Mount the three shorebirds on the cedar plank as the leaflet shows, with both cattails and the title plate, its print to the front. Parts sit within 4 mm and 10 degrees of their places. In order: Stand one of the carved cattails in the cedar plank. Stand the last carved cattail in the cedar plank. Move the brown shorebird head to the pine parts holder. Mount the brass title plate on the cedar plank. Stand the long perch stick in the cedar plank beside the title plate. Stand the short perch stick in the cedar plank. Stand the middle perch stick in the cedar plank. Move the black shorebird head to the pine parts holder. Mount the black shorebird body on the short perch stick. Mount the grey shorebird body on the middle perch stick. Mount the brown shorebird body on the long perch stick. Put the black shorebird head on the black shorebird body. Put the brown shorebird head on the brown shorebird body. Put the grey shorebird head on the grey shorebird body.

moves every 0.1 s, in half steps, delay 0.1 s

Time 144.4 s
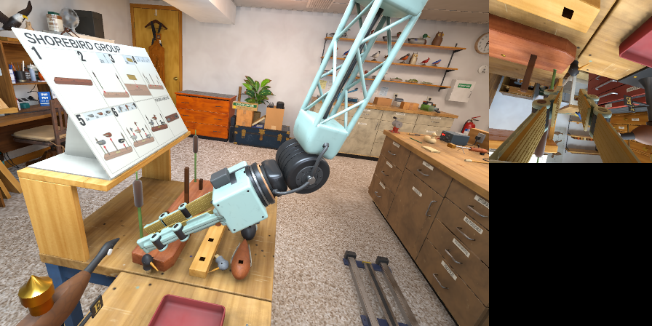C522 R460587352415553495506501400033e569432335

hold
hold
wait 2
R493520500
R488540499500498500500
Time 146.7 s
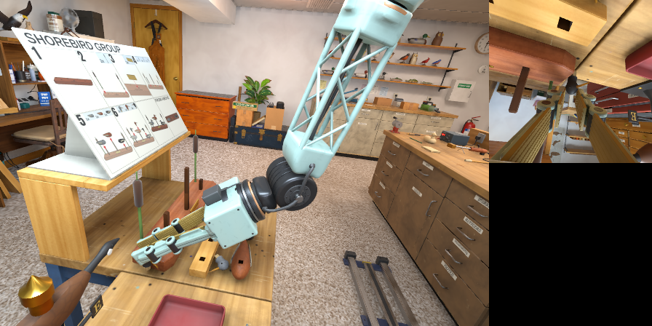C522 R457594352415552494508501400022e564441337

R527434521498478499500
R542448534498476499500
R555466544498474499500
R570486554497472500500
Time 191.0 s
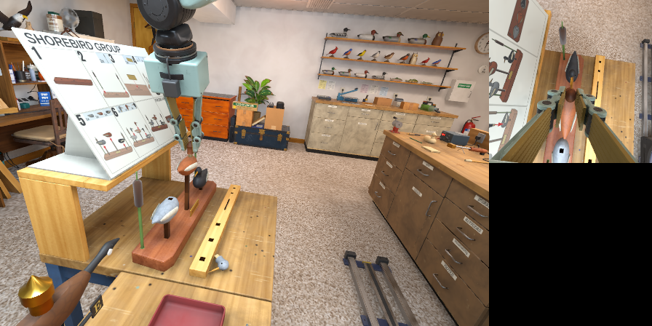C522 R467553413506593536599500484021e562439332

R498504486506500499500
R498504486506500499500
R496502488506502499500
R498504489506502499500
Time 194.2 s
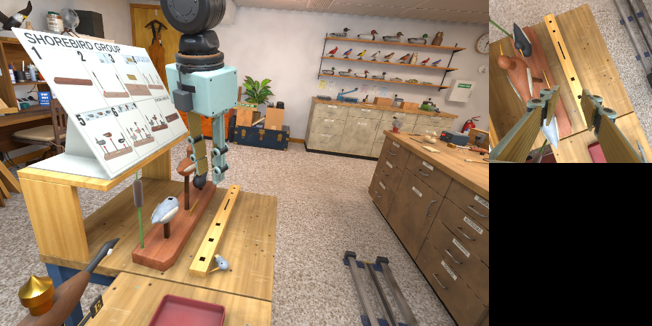C522 R487561381508598521574508434045e571418321

R551576428483546510500
R548582436483546510500
R540586447483544510500
R532586459484542508500
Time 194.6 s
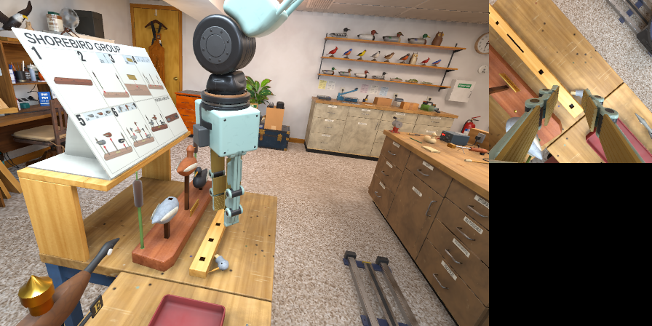C522 R499581364504600508543505410049e573415321

R518576474487534508500
R509558487490524508500
R503532495492512504500
hold
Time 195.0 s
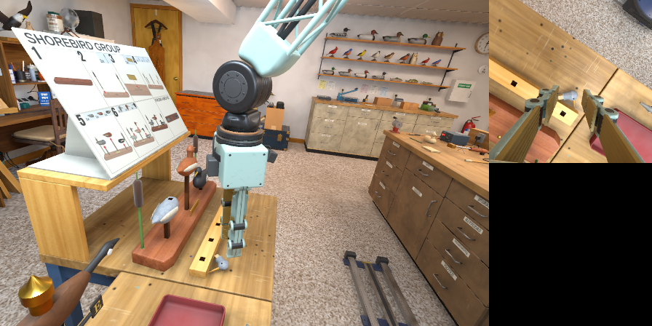C522 R501593360500600501525501403049e571419325

R500498500498500499500
hold
R500502500500500500500
hold
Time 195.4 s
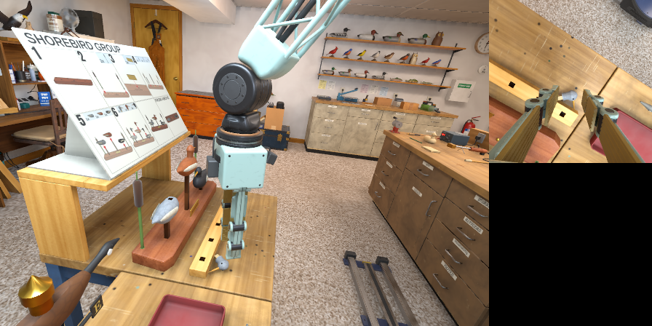C522 R501594360500600500524500403049e571420326

hold
R500518500
R500534500500502500500
R500542500
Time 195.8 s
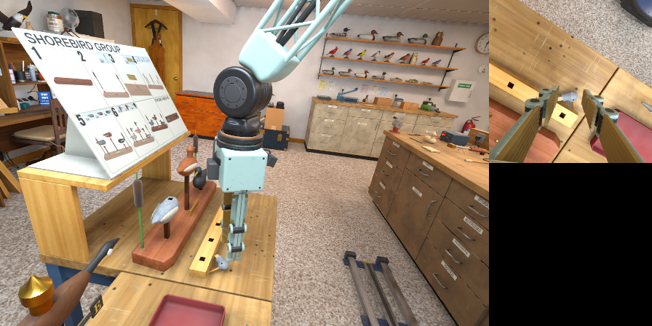C522 R501598360500600500524500403049e569423326

R500536500
R500532500
R500530500500500500460
R500516500500500500460
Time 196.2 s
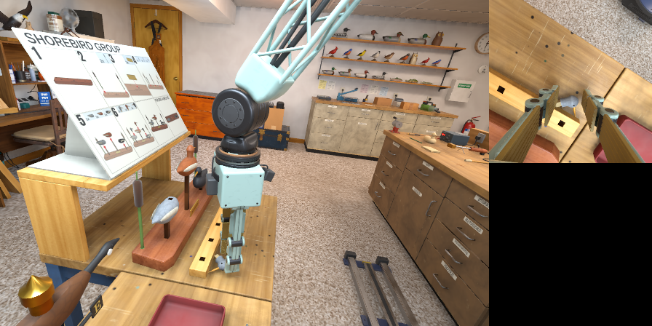C522 R501604360501600500523500403049e567427327

R500504500502500501460
R500500500
R500500500500500500462
hold
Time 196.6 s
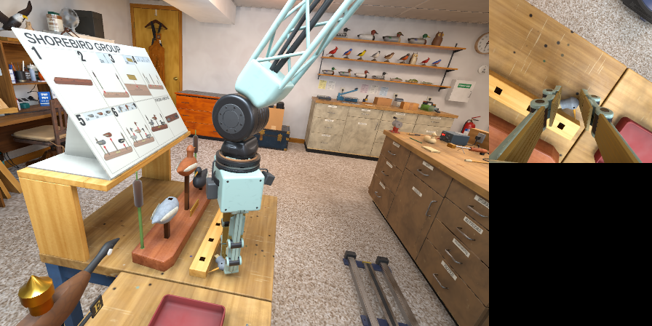C522 R501606360500600500523500403037e566428328

R500498500
R500484500500494500500
R500470503500486500500
R504472505500474500500
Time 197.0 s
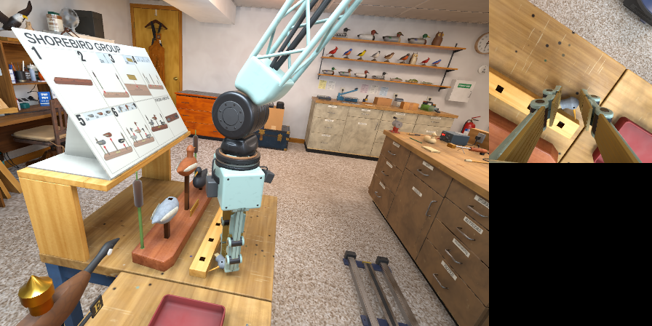C522 R501602361500600500528500404037e568426327

R505484506500462500500
R509490511498450499500
R513486516498442499500
R512488521500438500500
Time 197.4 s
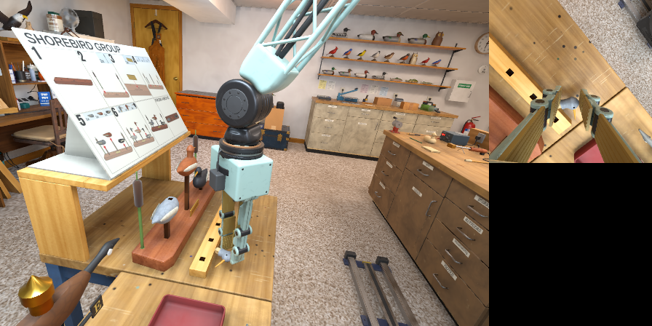C522 R503599363500600500561500421037e570424328

R512492521500436500500
R515494520500434500500
R517494522500434500500
R516496523501434498500
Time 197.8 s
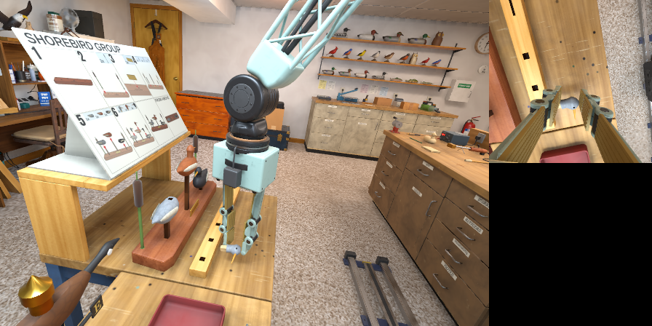C522 R506598367500600500589500455037e572422331

R516498523501434498500
R515502520501434498500
R515502520500436500500
R513506519500442500500
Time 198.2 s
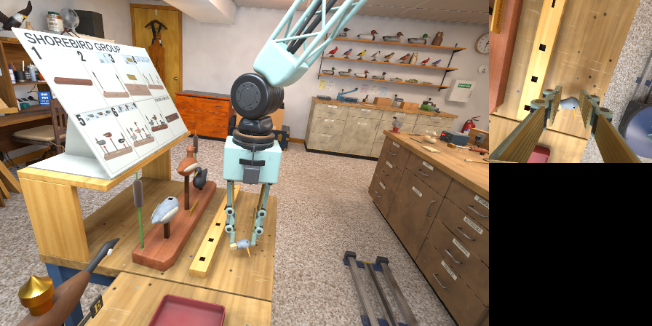C522 R510597373500600500599500510037e575422334

R511508515500450500500
R506508509500462500500
R504508505501472498500
R500504503503484500500
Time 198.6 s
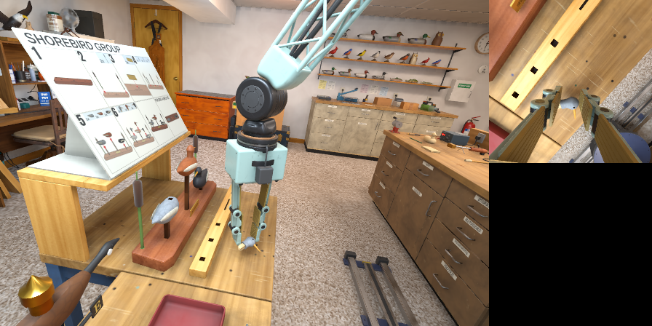C522 R511599375500600500591500540037e575423336

hold
hold
R500500500
hold
R500500500497500500500
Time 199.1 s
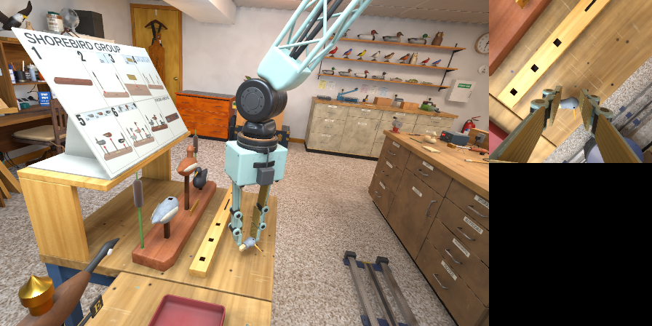C522 R511599375500600501591499542037e575423336

hold
hold
R500518500502498501500
R502532501504498505500
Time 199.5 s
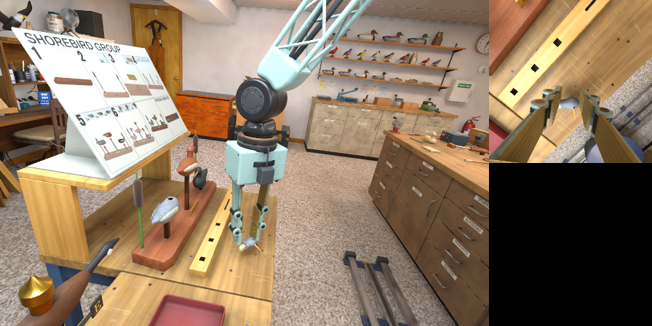C522 R511599375500600500591500542037e575423337

R502534501
R503518500
R501510498
hold
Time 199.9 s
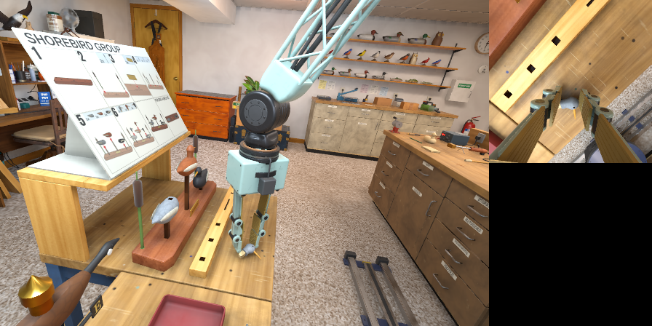C522 R512605375498600501590502543037e574426338

hold
hold
R500500500500500500511
hold
hold
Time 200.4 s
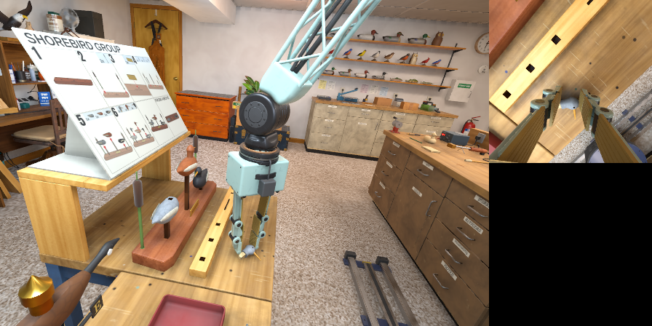C522 R512606375498600501590501543039e573426338

hold
R500488500
R500470500496504502500
R503464500486510502500
